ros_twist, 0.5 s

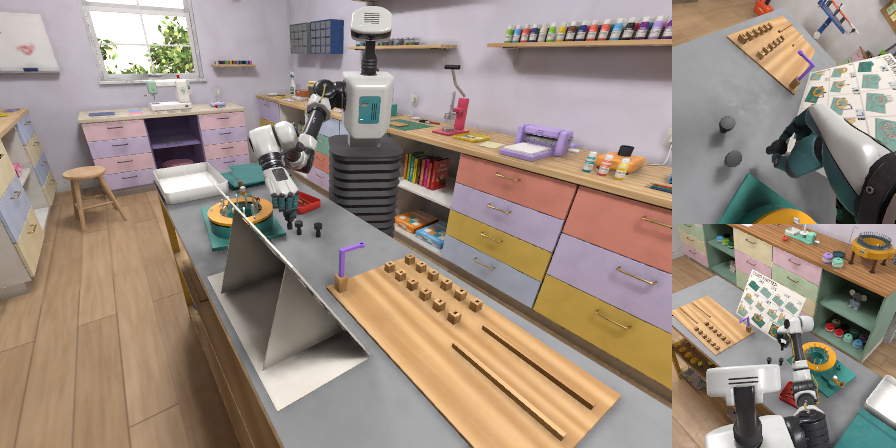R 640 -312 95, 0 0 -100, 86 50 0, 12, tips 15 27 124, 15 62 125, 7 45 63, -10 43 56, -22 42 51. Base. Camera 1486 -239 504, -89 7 -46, 7 100 1

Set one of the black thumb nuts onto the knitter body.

twist: {linear: {x: -0.038, y: -0.141, z: 0.078}, angular: {x: 0.00, y: 0.05, z: 0.56}}
gripper: {position: 0.000}
thumb: {thumb_x: 0.000, thumb_y: 0.000, thumb_z: 0.000}
index: {index_x: 0.000, index_y: 0.000, index_z: 0.000}
middle: {middle_x: 0.000, middle_y: 0.000, middle_z: 0.000}
ring: {ring_x: 0.000, ring_y: 0.000, ring_z: 0.000}
little: {little_x: 0.000, little_y: 0.000, little_z: 0.000}
cmd_vel: {linear: {x: 0.000, y: 0.000}, angular: {z: 0.000}}
